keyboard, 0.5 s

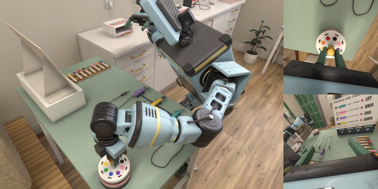R -44 386 1106, -45 29 -85, -88 5 48, 110. L -100 579 351, 0 100 2, 71 1 -70, 26. Base. Camera 685, 0 63 77, 100 0 0

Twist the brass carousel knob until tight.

L> e1 z15
